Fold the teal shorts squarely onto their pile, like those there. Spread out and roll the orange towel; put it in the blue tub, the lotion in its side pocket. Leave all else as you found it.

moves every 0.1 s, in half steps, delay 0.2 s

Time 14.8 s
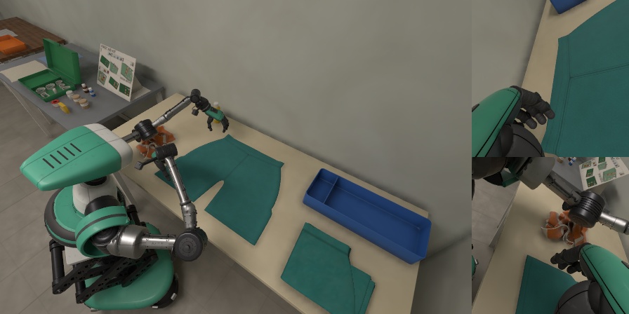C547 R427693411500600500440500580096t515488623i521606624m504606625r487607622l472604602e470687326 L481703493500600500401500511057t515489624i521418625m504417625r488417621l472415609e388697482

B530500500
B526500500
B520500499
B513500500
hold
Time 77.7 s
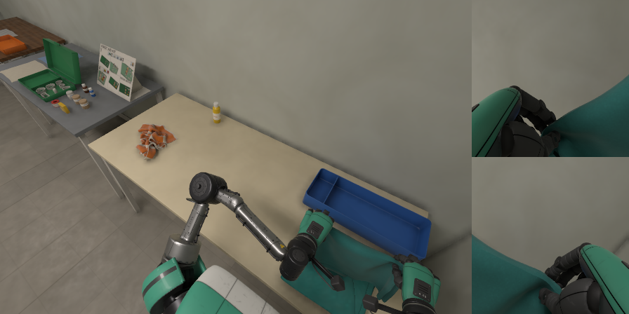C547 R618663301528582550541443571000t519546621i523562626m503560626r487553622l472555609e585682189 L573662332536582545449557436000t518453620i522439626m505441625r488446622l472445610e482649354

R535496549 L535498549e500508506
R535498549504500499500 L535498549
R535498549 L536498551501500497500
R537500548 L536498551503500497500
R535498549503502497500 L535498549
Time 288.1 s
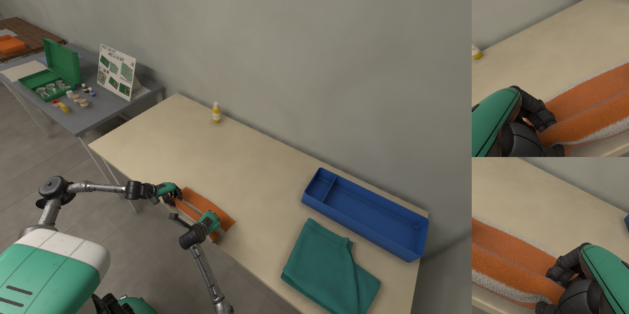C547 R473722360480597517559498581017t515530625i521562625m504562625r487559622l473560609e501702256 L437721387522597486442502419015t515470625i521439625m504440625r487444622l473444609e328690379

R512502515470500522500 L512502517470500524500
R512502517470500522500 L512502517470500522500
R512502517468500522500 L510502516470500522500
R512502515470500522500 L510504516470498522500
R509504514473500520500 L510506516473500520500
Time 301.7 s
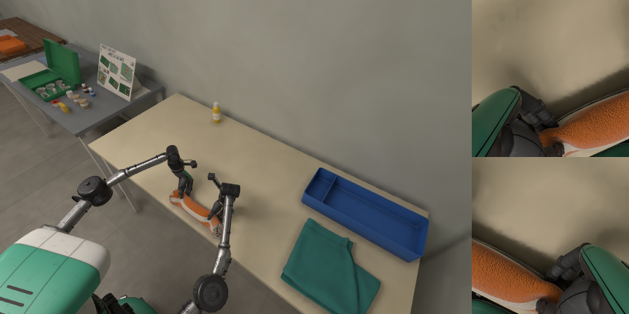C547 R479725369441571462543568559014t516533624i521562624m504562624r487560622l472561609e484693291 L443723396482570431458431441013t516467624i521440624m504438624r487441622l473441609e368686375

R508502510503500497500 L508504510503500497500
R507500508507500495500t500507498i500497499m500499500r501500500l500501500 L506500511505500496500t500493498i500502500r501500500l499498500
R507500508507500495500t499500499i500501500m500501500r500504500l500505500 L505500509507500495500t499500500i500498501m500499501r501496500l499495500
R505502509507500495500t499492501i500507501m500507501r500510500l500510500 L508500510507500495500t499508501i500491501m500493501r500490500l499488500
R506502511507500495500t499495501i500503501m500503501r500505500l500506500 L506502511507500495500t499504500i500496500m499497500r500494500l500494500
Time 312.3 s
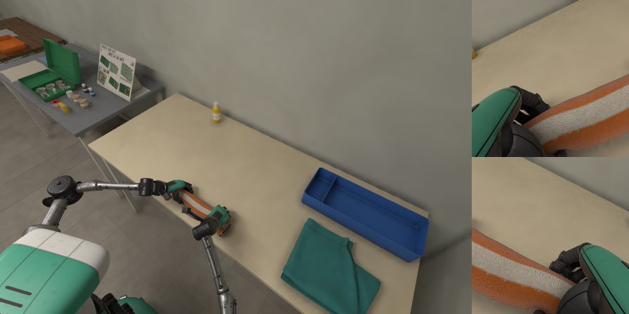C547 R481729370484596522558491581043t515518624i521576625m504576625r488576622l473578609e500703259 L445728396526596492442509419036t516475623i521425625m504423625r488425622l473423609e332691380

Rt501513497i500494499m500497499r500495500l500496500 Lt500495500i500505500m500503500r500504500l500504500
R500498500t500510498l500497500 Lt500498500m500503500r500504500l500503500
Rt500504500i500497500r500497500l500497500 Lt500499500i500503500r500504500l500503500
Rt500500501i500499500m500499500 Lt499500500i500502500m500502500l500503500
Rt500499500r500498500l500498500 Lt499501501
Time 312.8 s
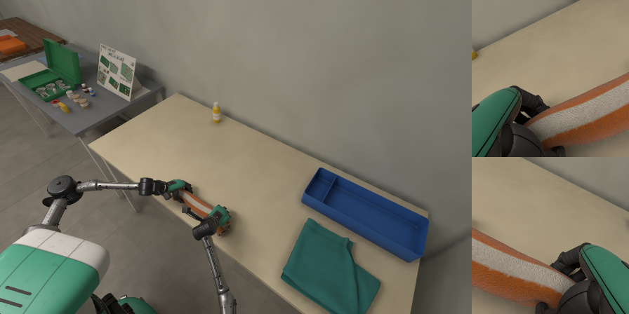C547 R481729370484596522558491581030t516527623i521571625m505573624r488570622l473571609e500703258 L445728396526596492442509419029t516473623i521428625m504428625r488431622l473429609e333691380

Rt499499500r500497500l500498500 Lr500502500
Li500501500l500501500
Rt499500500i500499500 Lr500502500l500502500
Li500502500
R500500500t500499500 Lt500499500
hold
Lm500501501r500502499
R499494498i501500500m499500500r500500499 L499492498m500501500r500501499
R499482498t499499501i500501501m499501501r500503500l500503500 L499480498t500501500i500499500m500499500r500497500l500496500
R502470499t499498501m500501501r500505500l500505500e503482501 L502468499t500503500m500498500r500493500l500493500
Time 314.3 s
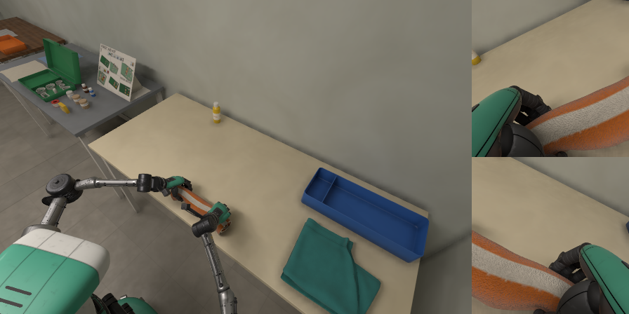C547 R482721370484596523558490581037t515520625i521573625m504573625r487573622l473575610e500699259 L445720396527596493442510419037t515479625i521427625m504427625r487427622l473425609e333687380

R530452495503500497500 L531450497503500497500
R534450494503500497500 L535450496505502496500t499500500
R534450494505500496500 L535450496t500497500m500501500r500505500l500505500
R532452495 L532452495505500496500t500493499i500502500m500502500
R543456495504500499500 L542456493t501488498i500505499m500503499
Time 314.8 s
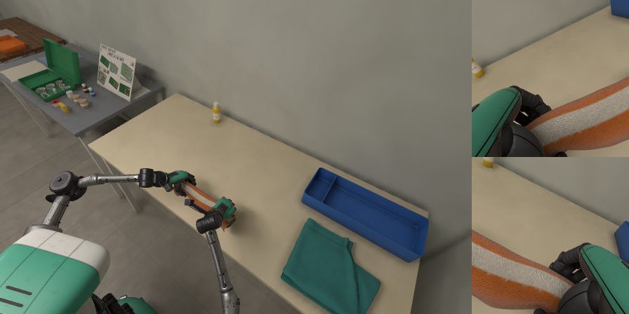C547 R489710369487596526558487581037t515521624i521573625m504573625r487573622l473575610e501696258 L453708395529596495442513420037t515479624i521427625m504427625r487428622l473426609e341683380

R557466494504500499500 L557468492506500498500m500503499r500502500l500502500e555478493
R569476492503500497500 L569476492504500499500t500496500i500503500m500502500r500502500l500502500e564478489
R571480491503500497500t500501500e504490482 L571478491503500497500t500499500r500503500l500502500
R571480491504500499500 L571480491503498497500t500501500i500502500l500502500
R571478491506500498500 L571478491505498496500r500503500l500502500
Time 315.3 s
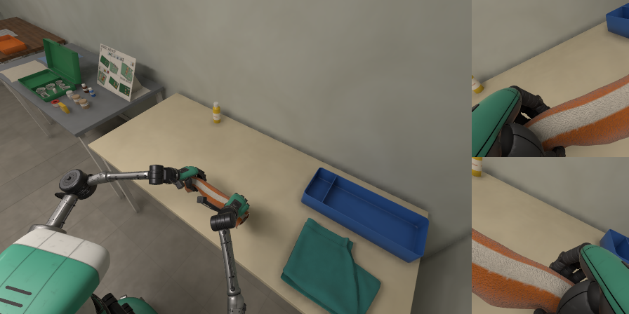C547 R504702367489595528557483580037t515521624i521573625m504573625r487573622l473575610e502693255 L468700393530595498442516420028t516473624i521429625m504430625r487433622l473431609e355679378

R571478491 L571480491505500496500i500501500
R571480491503500497500 L571480491t499500500
R566482493 L566482493503500497500
R557490494 L557488494
R550494497 L550494497i500501500
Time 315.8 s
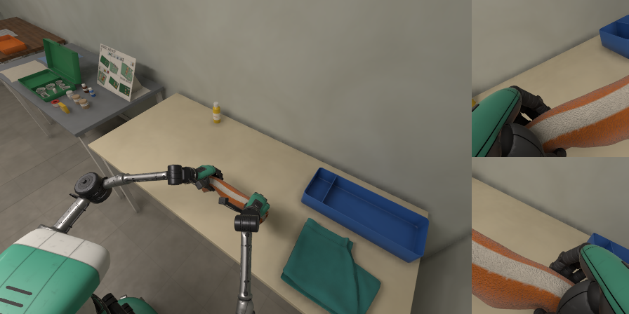C547 R523697365490595531557480580037t515521624i521573625m504573625r487573622l473575610e502691254 L486695392532595500442520421031t515476624i521429625m504431625r487435622l473433609e373676371

R548494497 L546496498
R537496497 L535498498t500500501
L518498498
Rt500501501 Lt500499500
Ll500501500
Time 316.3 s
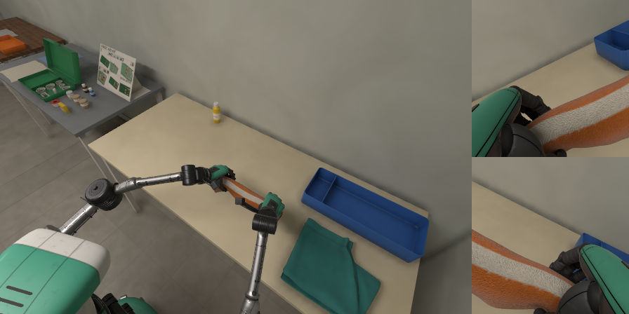C547 R533696365490595531557480580037t515521624i521573625m504573625r487573622l473575610e502691257 L497694391532595500443520421032t515477625i521429625m504431625r487435622l473433609e384676364

Lm500501500
Lt500498500
hold
R500498500t500503499i500496500m500497500r500497500l500497500 Lt500494499i500503500m500501500
Rt500507498i500499500m500498499r500495500l500495500
Rt500511498i500497500m500498499r500495500 Lt500496499r500501500l500501500
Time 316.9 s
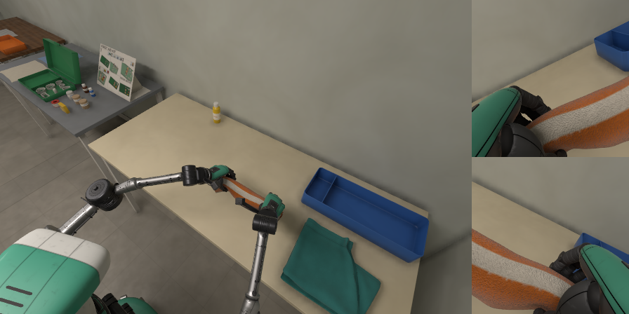C547 R533696365490595531557480580035t515522625i521572625m504572625r487573622l473574610e502691257 L496694391533594501443520421030t515476624i521430626m504431625r487435622l473434609e384676365

Rt501513497i500496499m500498499l500497500 Lm500501500r500502500
Lt500498500
Rt500508498i500496499m500497499r500498500
Rm500498500l500499500 Lt500498500l500501500
Rt500506499m500498500 Lm500501500
Rt500505499i500497500
Rt500502500i500498500r500498500l500499500 B501499500
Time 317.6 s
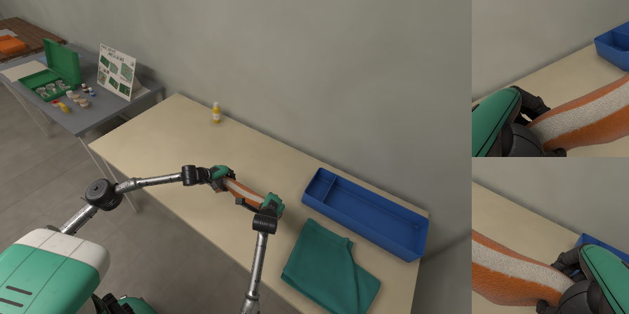C547 R533696365490595531557480580024t516531623i521570625m504570625r487567622l473569610e502691257 L496694391533594501443520421029t516475624i521431626m504432625r487436622l473435609e384676365

Rt500501500i500499500m500499500 B503497500
Rt500501500l500498500 B506493500
Rt500501500i500499500 B509488500
Rt499501500i500499500 Lt500498500 B512484500
Rt499501500 B515481500
Rt499501500i500499500 B518477500
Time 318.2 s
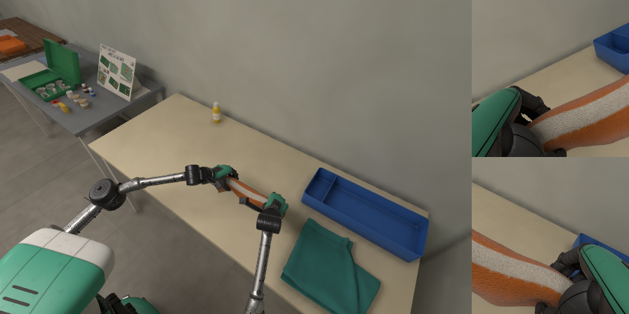C547 R538696365490595531557480580027t516528624i521571625m504570625r487566622l473567610e507691257 L502694391533594501443521421029t515475625i521431626m504432625r487436622l473435609e389676365

Lr500502499l500501500 B521474500
Lm500501500 B524471500
B527467500
Lr500501500 B529464500
Rt500501500 B530462500
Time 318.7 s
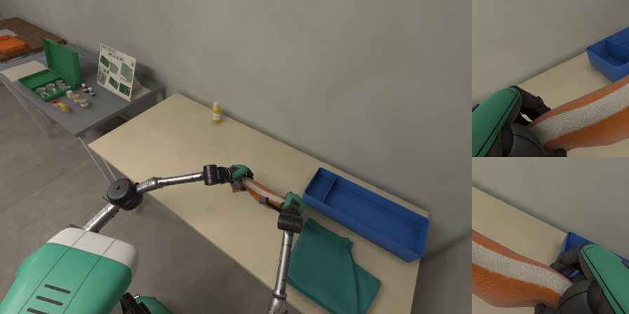C547 R556696366490595531557480580029t516527625i521572625m504570625r487566622l473567610e525691258 L520694392533594501443521421029t515476625i521431626m504433625r487437622l473436609e407676366

B532460499
R499498498 B534458500
Rr500499500 B535457500
B535456500
B536455499
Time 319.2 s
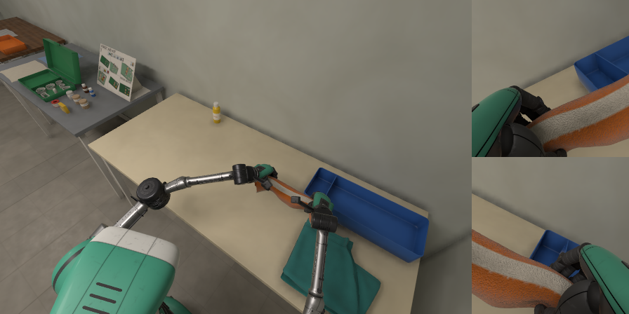C547 R583696367490595531557480580029t516526625i521572625m504570625r487566622l473567610e552691259 L547694393533594501443520421029t516476625i521431626m504433626r487437622l473436609e434676367

B537455500
B537455500
L500500500 B536455500
B535455500
B534457500
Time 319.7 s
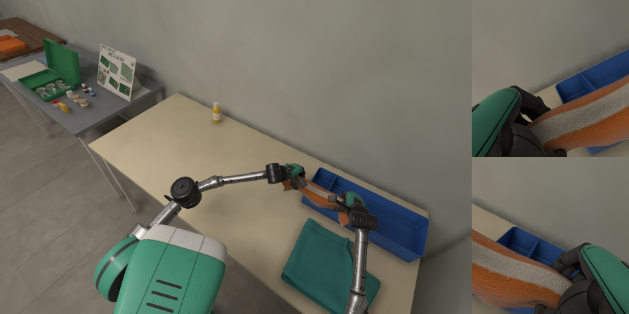C547 R613696368490595531557480580029t516526625i521572625m504570625r487566622l473567610e582691260 L577694394533594500443520421029t516476625i521431626m504433626r487437622l473436609e464676368

B533459499
B532461499
B531462500
B529465500
B526468500
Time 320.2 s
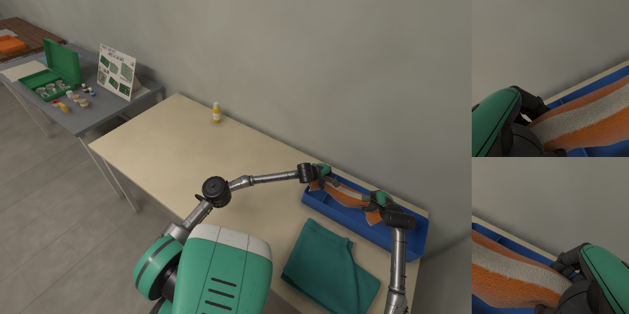C547 R641696369490595531557480580029t516526625i521572625m504570625r487566622l473567610e609691261 L604694395533594501442520421029t516476625i521431626m504433626r487437622l473436609e491676369

B523471500
B521474500
B518477500
B515481500
B512485500
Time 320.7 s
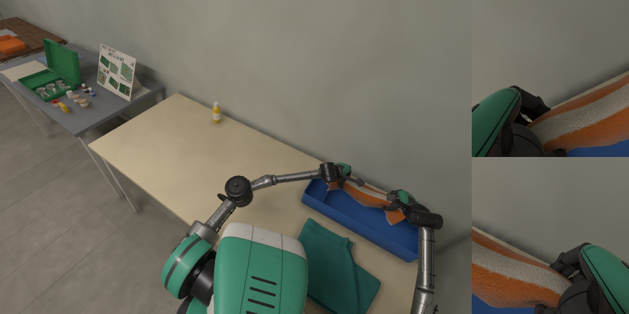C547 R659696370490595531557480580029t516526625i521572625m504570625r487566622l473567610e628691261 L623694396533594501442520421029t516476625i521431626m504433626r487437622l473436609e510676370

B509489500
B505493500
hold
hold
hold
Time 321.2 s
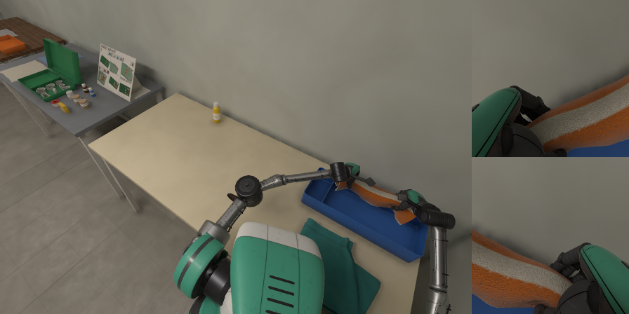C547 R666696370490595531557480580029t516526625i521572625m504570625r487566622l473567610e634691261 L630695396533595501442520421029t516476625i521431626m504433626r487437622l473436609e517676370

hold
hold
hold
hold
R511506494 L511506494
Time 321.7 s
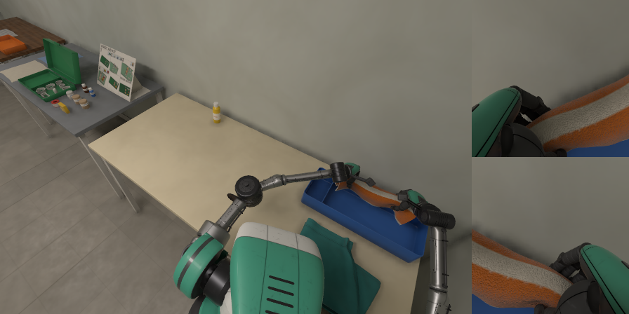C547 R666696370490595531557480580029t516526625i521572625m504570625r487566622l473567610e634691261 L629694396533594501442520421029t516476625i521431626m504433626r487437622l473436609e517676370

R524514489 L524514489
R532518484500502500500 L533520486
R531516485 L534518488498500501500
R529516485500502500500 L529518487e528498473
R528518488498502501500 L526518489500502500500e525494476
R520526491 L519526493501502502500e515502482
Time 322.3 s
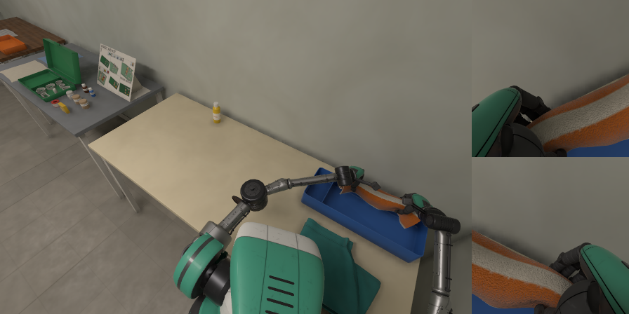C547 R672700367490595531558480579029t516526625i521572625m504570625r487566622l473567610e634692260 L636699393532595499442519421029t516476625i521431626m504433626r487437622l473436609e524677364

R509538497498500501500 L510538498
R504544501498500501500 L505546502498500501500
R503546503499500503500 L503546503
R503544503499500503500 L503544501498498501500
R503544501 L504542501
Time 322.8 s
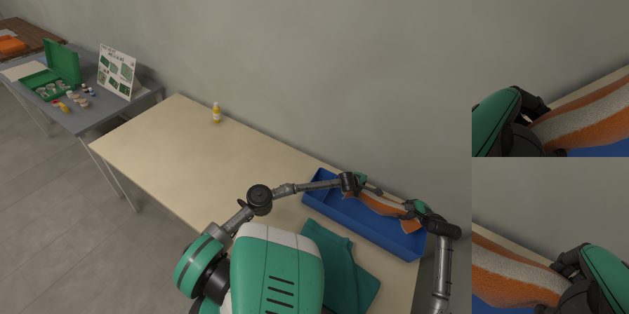C547 R676709365490595529558482579029t516526625i521572625m504570625r487566622l473567610e634696259 L640708393531595498441518421029t516476625i521431626m504433626r487437622l473436609e526680362

R504544501498500501500 L504544501498500501500
R504542501 L503544501499500503500
R499532498496500501500 L499532496497500503500
R495522491493500505500 L495520491495500504500
R491514488493500505500 L491514488493500505500
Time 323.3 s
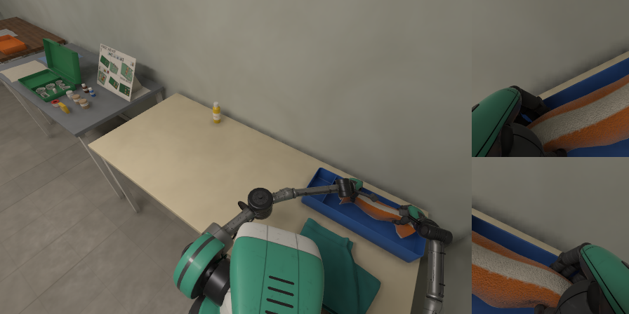C547 R677721366488595528558484580029t516526625i521572625m504570625r487566622l473567610e634700259 L641720393530595497442516420029t516476625i521431626m504433626r487437622l473436609e528686361

R490514489493500505500 L489514487493500505500
R491514488493500505500 L490514489493500505500
R492514490493500505500 L492514490493500505500
R495512493493500505500 L495512493493500505500
R497510497494500506500 L499510496492500507500
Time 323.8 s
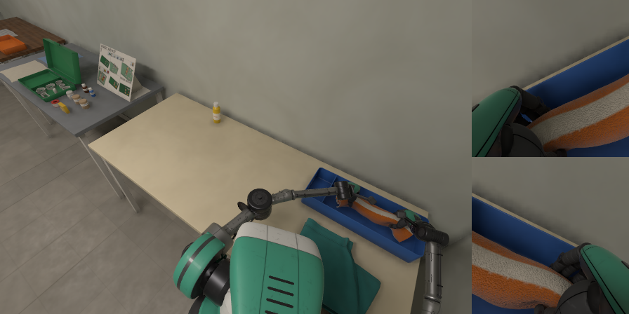C547 R675725363484596522559492580029t516526625i521571625m504570625r487566622l473567610e634701258 L639724390526596491441509420029t516476625i521431626m504433626r487437622l473436609e527687362

R498508501492500507500 L500510500492500507500
R500510500491500505500 L501508502491500505500
R503506501491500505500 L502504506491500505500
R504504505490500508500 L504500505492500507500
R505502507490500508500 L506496506492500507500
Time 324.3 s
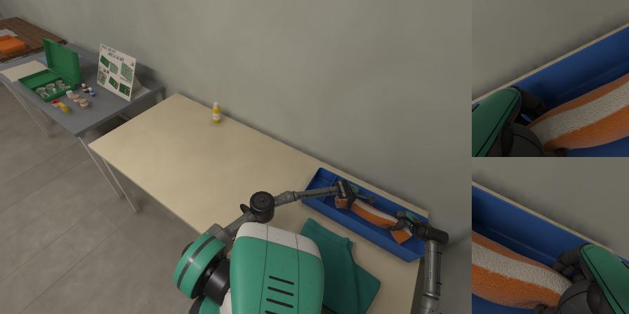C547 R674728362479597515559500581029t516526625i521571625m504569625r487566622l473567610e633700262 L638727389521596484441500419029t516476625i521431626m504433626r487437622l473436609e531688358

R502502506491500505500 L501502504492500507500e547486419
R501500502494500502500e497486516 L496506499e530494442
Re499490504 Le511498477
R500498500500500500500
R500502500
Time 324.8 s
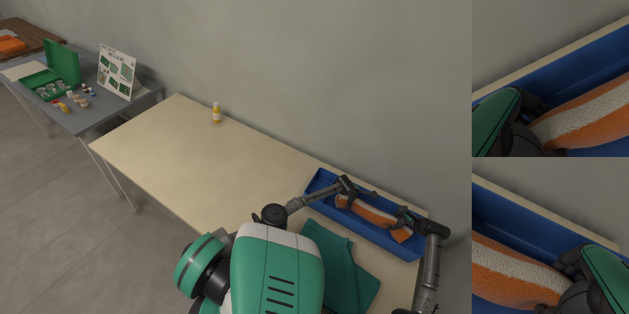C547 R675729363474596509559509580029t516526625i521571625m504569625r487566622l473567610e632697267 L639728390516596478441491420029t516476625i521431626m504433626r487437622l473436609e539685344

hold
L500500500
hold
Rt499502499 Lr501500500l500499500
Rt499499499i500499500m500501500r500502500l499503500 Lt499500500i500499500m500498500r500496500l500495500e494500513
Rt499495499i500502500m500504500r500507500l499508500 L500498500t499503500i500497500m500495500r500491500l500490500
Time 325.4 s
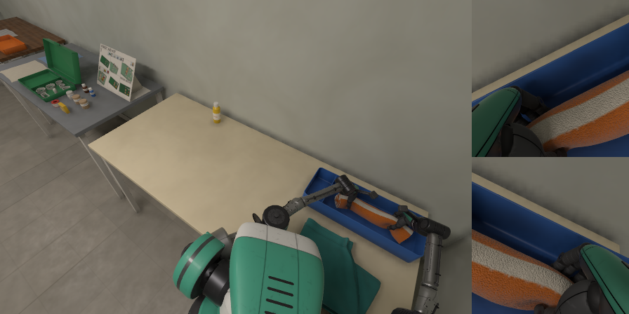C547 R675728363474596509559509580029t516526625i521571625m504569625r487566622l473567610e632697267 L638728390516596478441491420029t516476625i521431626m504433626r487437622l473436609e539685344

Rt499493500i500503500m500505500r500509499l500510500 Lt499505500i500495500m500493500r500489500l500489500
R499498498502500499500i500503500m500504500 L501498502t500502500i500498500m500496500r500493500l500494500
Rt500493500i500505500m500505500r500506500l500506499 L503496501502500499500t500506499i500494499m500494499r500493500l500493500
Rt500495500r500504500 Lt500503499i500498500m500498500r500497500l500497500
Rt500496500i500505500m500505500r500505500l500505500 L502496499502500499500t500507499i500494500m500494500r500494500l500494500e498500505
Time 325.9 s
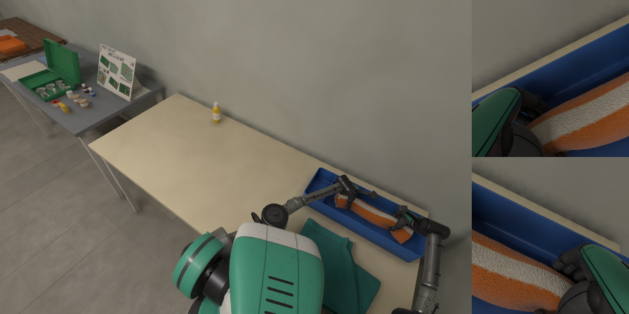C547 R675729363475596509559508580041t515519624i521575625m504575625r487575621l473577610e632697267 L639728390516596478441492420039t515480625i521426626m504426626r488426622l473424609e539685345

R498498501502500499500t500498500 Lt500503500i500497500m500497500r500497500l500497500e494500513
Rt500496500i500504500m500505500r500505500l500503500 Lt500505500i500494500m500494500r500494500l500494500
R499496498501500497500t500496500i500504500m500504500r500504500l500503500 L500496500501500497500i500497500
Rt500495500i500505500m500505500r500505500l501502500 Lt500505500i500495500m500494500r500494500
R497498499502502499500l500504500 L497498499l500497500
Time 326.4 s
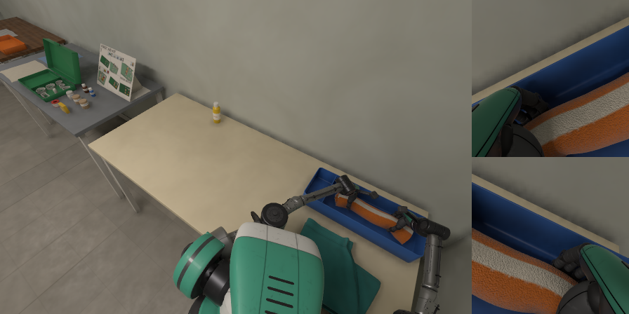C547 R675728363475596510559507580055t515512624i521582625m504582625r487582621l472584609e633698266 L639727390517596479441493420054t515488624i521418626m504419625r487418622l473416610e537685348

R497500499502500499500t500495500i500504500m500504500r500505500l500505499 L499500498502500499500t500505500i500495500m500495500r500495500
R499500498502500499500t500496500i500504500m500504500r500504500l500505499 L499498498l500496499
R499498498502500499500t500495500i500505500m500505500r500505500l500504499 L499498498501500497500t500505500i500495500m500495500r500495500l500495498
R497498499t500496500i500504500m500504500r500504500 L497498499
R497498499501500497500t500495500i500504500m500504500r500504500l500503499 L497498499501500497500t500505500i500495500m500495500r500495500l500495498
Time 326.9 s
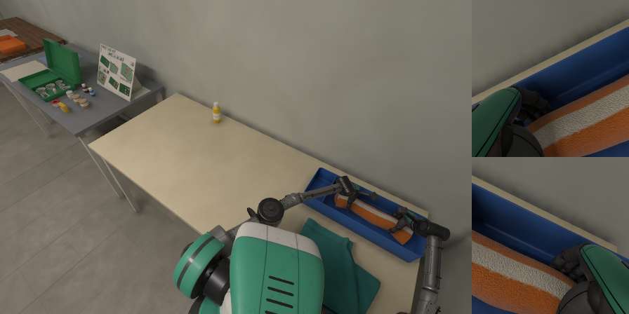C547 R675728363476596512560505580068t515505624i521589626m504589625r487589622l473591608e633698265 L639727390518597481441495420067t515494624i521412626m504412625r487411622l473410609e535684352

Rt500495500i500504500m500504500r500504500l500504498 L497498499502500499500l500498499
R499498498502500499500t500495500i500504500m500505500r500504500l500504498 L499498498502500499500t500505500i500495500m500495500r500495500l500497499
R499498498502500499500t500496500i500505500m500505500r500505500l499504498 Lt500504500
Rt500496500i500504500m500504500r500504500l499505498 L499498498502500499500t500505500i500495500m500495500r500495499l500496498
R499490498503500497500i500503500m500503500r500503500l499506498 L497490499503500497500t500504500
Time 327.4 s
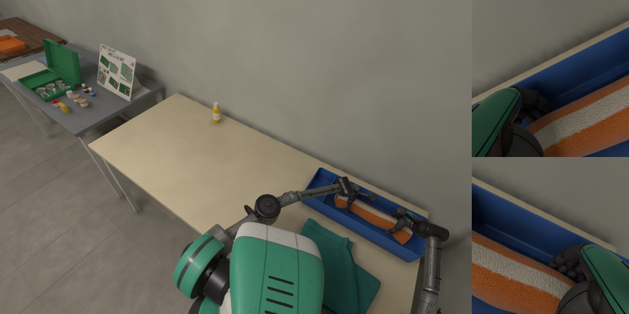C547 R674728363477597513560503580083t515498624i521595626m504596625r487596622l473594607e633698263 L639726390519597482441497419081t515501624i521405626m504405625r487404622l472404606e533684355

R497478497505500496500 L497478499503500497500r500498500
R496466495505500496500t500499500r500501500 L497466497505500496500i500499500m500499500r500499500
R496462495505500496500 L496462495505500496500l499496498
R498462494505500496500m500501500r500501500 L496464495505500496500t500501500m500499500
R497464497505500496500 L497464497505500496500
